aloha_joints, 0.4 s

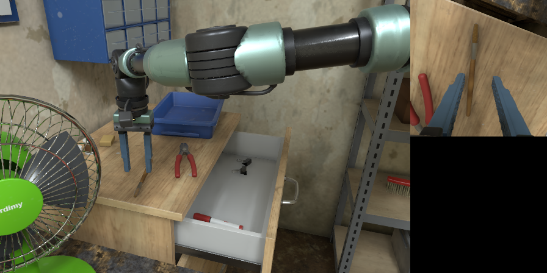R joints -21 82 97 63 -86 -80 33, 587 -101 183, 1 0 -100, 97 25 1, 40. Torso joints 557. Camera 247 468 558, 27 -87 -42, -96 -30 1
[-0.360, 1.434, 1.696, 1.093, -1.499, -1.396, 0.574, 0.50, 0.557]

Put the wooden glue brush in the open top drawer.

[-0.364, 1.394, 1.710, 1.117, -1.470, -1.372, 0.563, 0.00, 0.557]
